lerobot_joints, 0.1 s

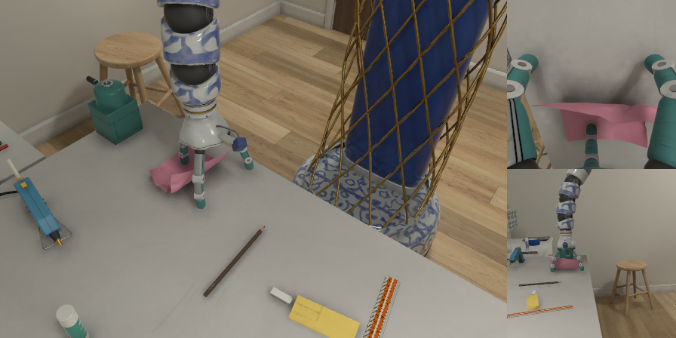R joints 34 28 -29 -13 -3 -11 57, 715 -76 22, 0 9 -100, 86 -51 -4, 142, tips 0 -79 147, 68 39 146, -69 40 146. Torso joints 733. Camera 1129 370 618, -56 -46 -69, -64 77 1
{"j1.pos": 33.8, "j2.pos": 27.6, "j3.pos": -28.7, "j4.pos": -12.5, "j5.pos": -3.1, "j6.pos": -11.2, "j7.pos": 56.7, "grip.pos": 100, "thumb_x.pos": 0.0, "thumb_y.pos": -79.1, "thumb_z.pos": 146.7, "index_x.pos": 68.0, "index_y.pos": 39.3, "index_z.pos": 146.4, "middle_x.pos": -68.7, "middle_y.pos": 39.6, "middle_z.pos": 146.3, "t1.pos": 733.1}

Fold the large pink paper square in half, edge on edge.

{"j1.pos": 35.1, "j2.pos": 27.1, "j3.pos": -28.8, "j4.pos": -12.1, "j5.pos": -3.8, "j6.pos": -11.6, "j7.pos": 56.1, "grip.pos": 100, "thumb_x.pos": 0.0, "thumb_y.pos": -79.4, "thumb_z.pos": 146.8, "index_x.pos": 67.9, "index_y.pos": 39.3, "index_z.pos": 146.4, "middle_x.pos": -68.8, "middle_y.pos": 39.9, "middle_z.pos": 146.3, "t1.pos": 732.4}
